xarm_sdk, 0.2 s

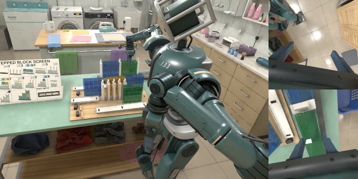R 72 -773 164, 0 0 -100, 3 -100 0, 50. L 238 301 373, 0 -1 -100, 57 82 0, 110. Base. Camera 449 733 855, -24 -81 -53, -97 24 7
right.set_servo_cartesian([72.1, -773.0, 164.1, -179.9, 0.0, 1.8])
right.set_gripper_position(384)
left.set_servo_cartesian([238.3, 301.3, 373.4, -179.7, 0.1, 145.5])
left.set_gripper_position(850)
base.move(0.0, 0.0, 0.0)

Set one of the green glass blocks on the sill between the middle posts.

right.set_servo_cartesian([72.2, -771.6, 164.1, -179.9, 0.0, 1.8])
right.set_gripper_position(477)
left.set_servo_cartesian([238.3, 302.4, 373.4, -179.7, 0.2, 145.5])
